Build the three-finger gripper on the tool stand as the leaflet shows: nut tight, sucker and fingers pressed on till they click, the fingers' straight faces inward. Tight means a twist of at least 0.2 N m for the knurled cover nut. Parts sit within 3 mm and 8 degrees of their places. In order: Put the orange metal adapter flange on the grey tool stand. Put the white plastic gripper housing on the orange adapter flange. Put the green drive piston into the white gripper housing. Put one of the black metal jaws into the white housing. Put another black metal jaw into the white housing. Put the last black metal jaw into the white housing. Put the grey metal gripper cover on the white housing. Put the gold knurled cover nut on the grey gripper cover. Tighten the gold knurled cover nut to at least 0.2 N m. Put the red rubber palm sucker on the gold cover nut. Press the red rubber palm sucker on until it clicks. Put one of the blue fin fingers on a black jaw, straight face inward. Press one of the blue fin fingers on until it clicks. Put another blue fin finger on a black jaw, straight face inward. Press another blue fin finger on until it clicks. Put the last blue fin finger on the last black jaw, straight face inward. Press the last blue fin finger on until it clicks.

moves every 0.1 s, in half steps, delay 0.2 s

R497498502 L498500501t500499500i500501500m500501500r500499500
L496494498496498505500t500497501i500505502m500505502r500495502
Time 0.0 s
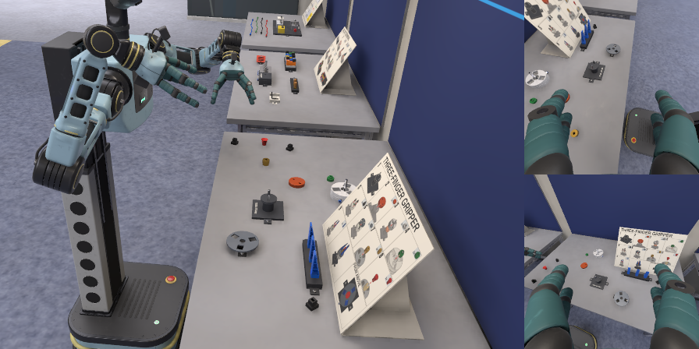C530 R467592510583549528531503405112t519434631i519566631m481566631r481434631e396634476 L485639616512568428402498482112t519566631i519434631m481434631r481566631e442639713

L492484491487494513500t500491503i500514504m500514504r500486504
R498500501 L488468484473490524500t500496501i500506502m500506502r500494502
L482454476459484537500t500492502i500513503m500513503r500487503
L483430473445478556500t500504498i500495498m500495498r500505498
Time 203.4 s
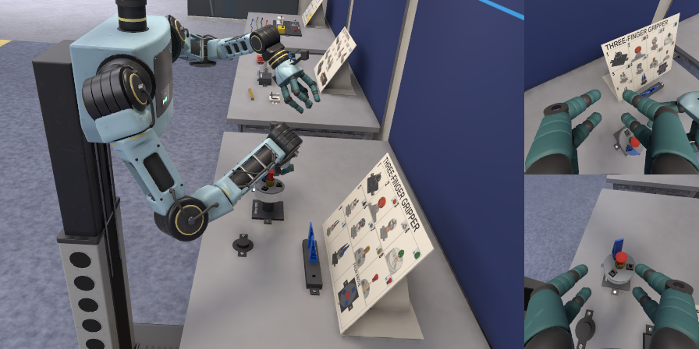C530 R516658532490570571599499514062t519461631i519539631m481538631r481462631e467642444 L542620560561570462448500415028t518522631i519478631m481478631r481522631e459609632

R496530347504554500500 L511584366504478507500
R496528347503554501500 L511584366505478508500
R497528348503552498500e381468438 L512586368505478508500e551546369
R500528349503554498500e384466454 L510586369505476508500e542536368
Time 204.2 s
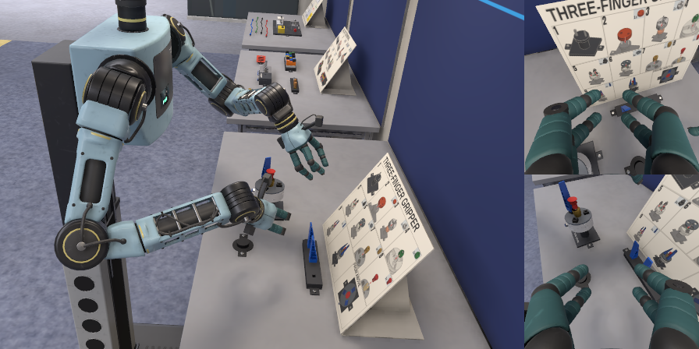C530 R517667481534566567589501454061t519462631i519538631m481538631r481462631e427637417 L548650516560578483472500404028t518522631i519478631m481478631r481522631e481631590

R498522379501544497500 L505576405499466506500e498494376
R497520401501538497500 L503570432499474503500
R498516421501530497500 L501562460499484503500
R497510446500522500500 L498548482
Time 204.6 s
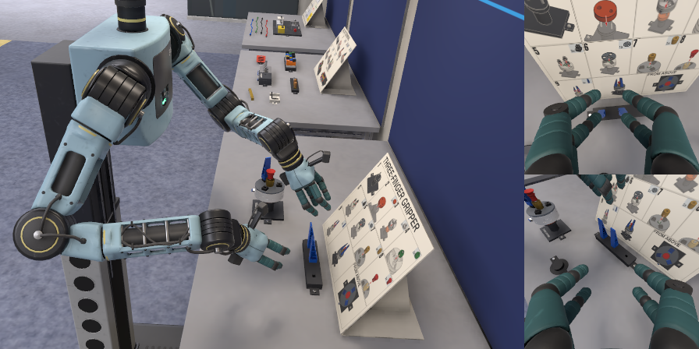C530 R517671458552564556573501431061t519462631i519538631m481538631r481462631e413632417 L550664497558581496493501400028t518522631i519478631m481478631r481522631e483631567

R499506465500516500500 L497532495
R498504482 L497518499
L497510502
hold
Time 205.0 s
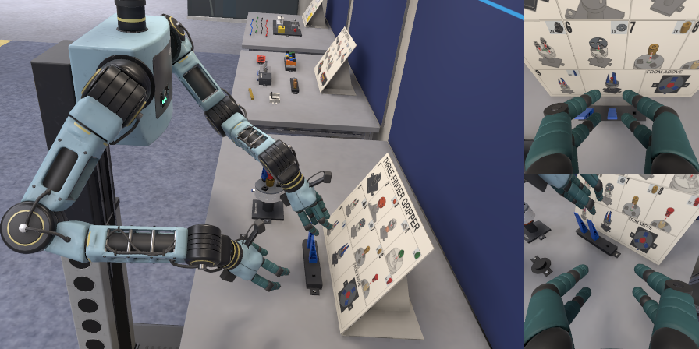C530 R517673446560564548562501422061t519462631i519538631m481538631r481462631e408630419 L551673492558582501500501400028t518522631i519478631m481478631r481522631e482631559

hold
L498498501
hold
hold
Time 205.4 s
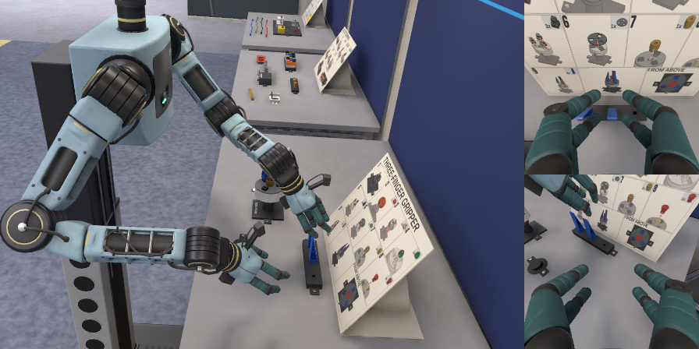C530 R517674445561564547560501420061t519462631i519538631m481538631r481462631e408630419 L550674492558582500500501400028t518522631i519478631m481478631r481522631e482631559

hold
hold
R499498506 L498498504
hold
hold
L498500504
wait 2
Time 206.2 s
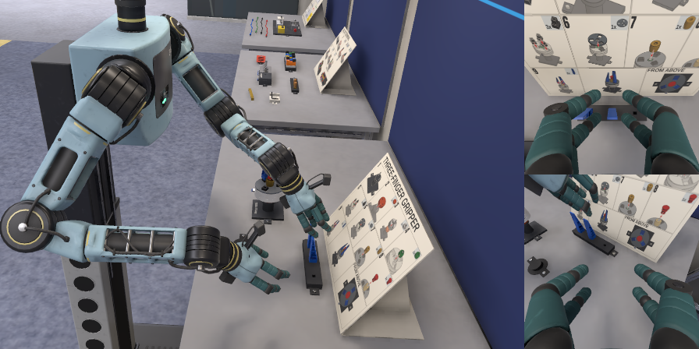C530 R517674446561564547560501420061t519462631i519538631m481538631r481462631e408631419 L550674492558582500500501400028t518522631i519478631m481478631r481522631e482631559

hold
L499502503
L499508503
L500518500
L500528500498498501500
L500536500
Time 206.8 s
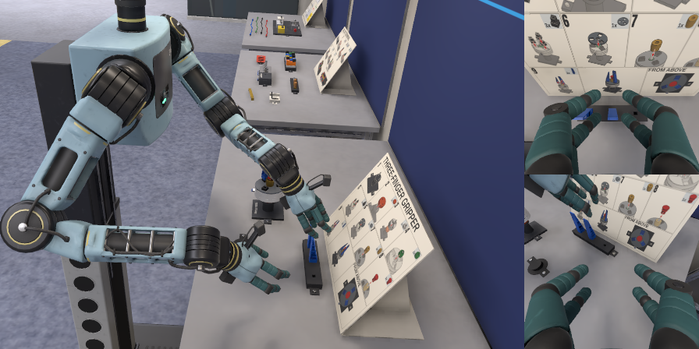C530 R517674446561564547560501420061t519462631i519538631m481538631r481462631e408631419 L551675492558582500500501400028t518522631i519478631m481478631r481522631e481632559

L498542501
L497542502
L497540502
L497534502
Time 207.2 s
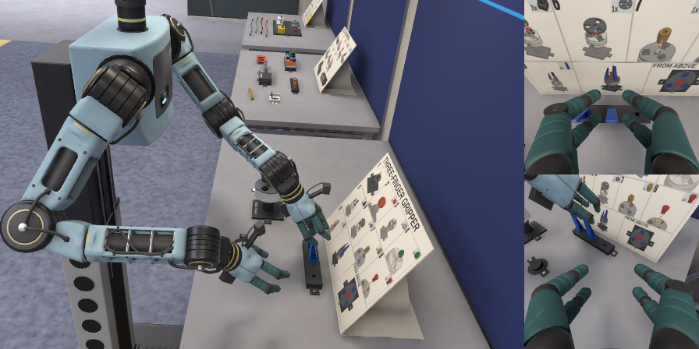C530 R517674446561564547560501420061t519462631i519538631m481538631r481462631e408631419 L551681492557582500501500400028t518522631i519478631m481478631r481522631e480632558

L497526502
L498516501e503498501
L498510501
L499504503
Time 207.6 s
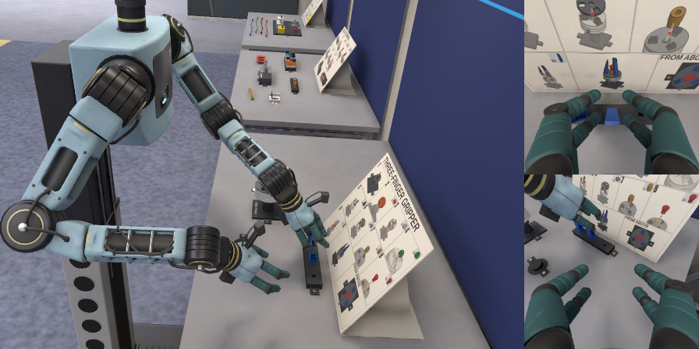C530 R517674446561564547560501420061t519462631i519538631m481538631r481462631e408631419 L551687492557582500501500400028t518522631i519478631m481478631r481522631e479633556

hold
hold
L497500502
hold
hold
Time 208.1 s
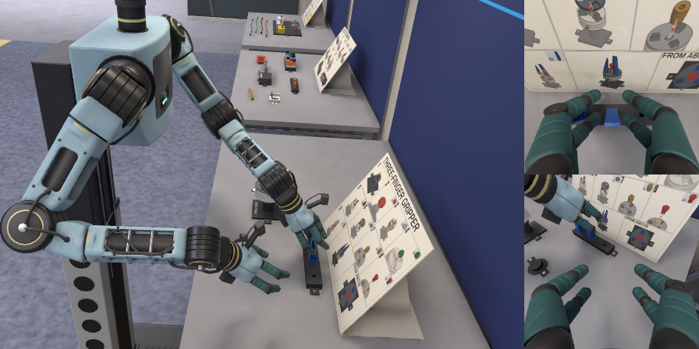C530 R517674446561564547560501420061t519462631i519538631m481538631r481462631e408631419 L551688492557582500500500400028t518522631i519478631m481478631r481522631e480633557

Lm500509499r500492500
Lm500513497r500488498
Lr500488497
Lm500512496r500488496
Lm500513495r500486495
Lr500487495
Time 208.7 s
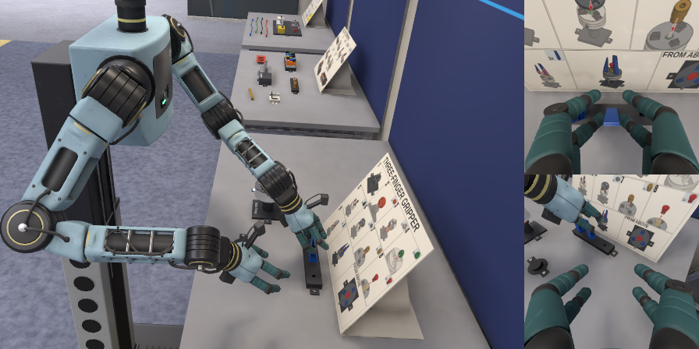C530 R517674446561564547560501420061t519462631i519538631m481538631r481462631e408631419 L551688492557582500500500400028t518522631i519478631m481485630r481515630e480633557

hold
Lm500513495
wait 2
L498488501
L497478502
L492464503
L483454503
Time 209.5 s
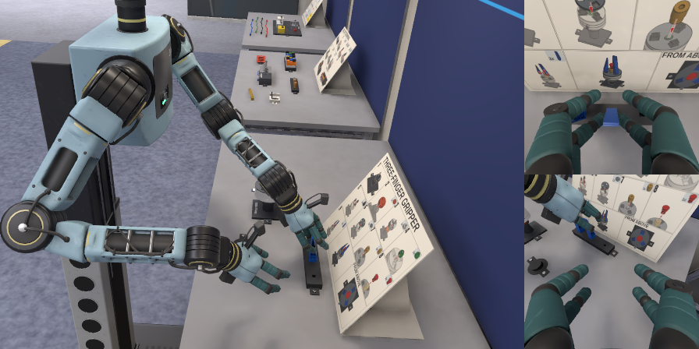C530 R517674446561564547560501420061t519462631i519538631m481538631r481462631e408631419 L551688492557582500500500400028t518522631i519478631m481485630r481514630e480633557

L461450510
L440452521
L432456542500498500500e463536547
L435458566500496500500
